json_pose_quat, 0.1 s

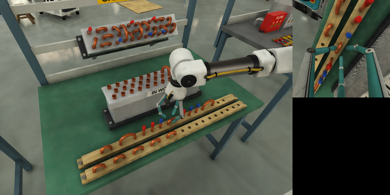R 452 -200 23, 0 0 -100, 100 -1 0, 38, tips 0 -25 200, 22 13 199, -22 13 200. Base. Camera 85 134 620, 62 -34 -70, -46 -89 2
{"arm": {"position": [0.452, -0.200, 0.023], "rotation": [0.001, -0.709, -0.705, 0.000], "gripper": 0.038, "thumb": [0.000, -0.025, 0.200], "index": [0.022, 0.013, 0.199], "middle": [-0.022, 0.013, 0.200]}, "base": [0.000, 0.000, 0.000]}

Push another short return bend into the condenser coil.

{"arm": {"gripper": 0.029, "thumb": [0.000, -0.019, 0.200], "index": [0.018, 0.010, 0.199], "middle": [-0.018, 0.010, 0.200]}}
